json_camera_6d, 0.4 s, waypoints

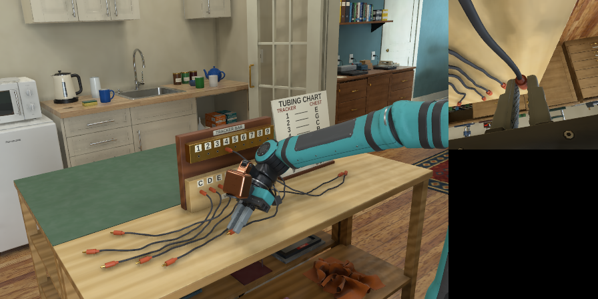R 28 206 1039, -50 82 -29, 70 19 -69, 12. Base. Camera 568, -4 -95 -30
{"arm": {"position": [0.028, 0.206, 1.039], "rotation": [0.510, 0.546, 0.664, 0.699, 0.187, -0.690], "gripper": 0.012}, "base": [0.000, 0.000, 0.000]}

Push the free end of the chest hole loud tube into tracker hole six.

{"arm": {"position": [0.068, 0.113, 1.045], "rotation": [0.672, 0.621, 0.403, 0.291, 0.280, -0.915], "gripper": 0.000}, "base": [0.000, 0.000, 0.000]}
